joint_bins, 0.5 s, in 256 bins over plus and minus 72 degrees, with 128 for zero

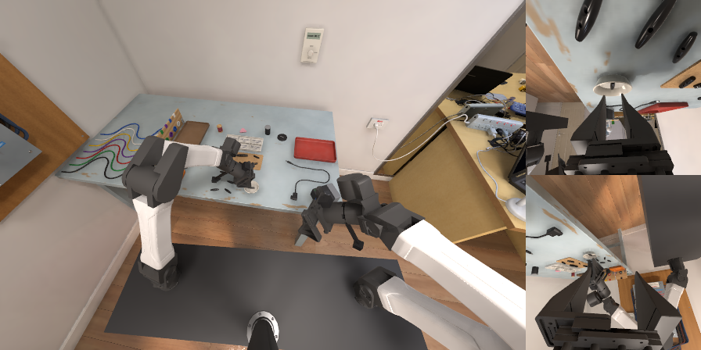R joints 29 -33 143 31 61 -16, 234 -120 172, 25 70 -67, -85 49 19, 75. L joints 18 32 105 22 53 -58, 446 99 41, 8 -66 -75, 99 13 0, 27. Camera 26 5 716, 58 4 -82, 7 -100 0

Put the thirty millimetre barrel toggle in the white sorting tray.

128 128 128 128 128 128 255 129 133 130 120 128 130 92
